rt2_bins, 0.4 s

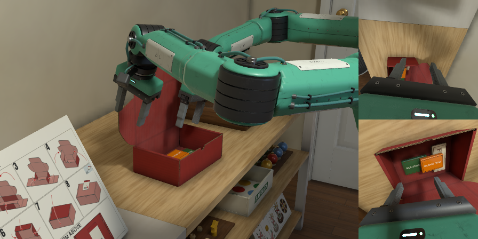R 606 88 124, 20 14 -97, 16 97 17, 78. L 642 359 227, 32 -13 -94, 93 -11 34, 60. Base. Camera 19 1403 664, 40 -85 -35, -90 -43 2

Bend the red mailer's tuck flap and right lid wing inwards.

0 127 57 140 146 102 123 228 152 94 161 100 166 117 111 128 128 128
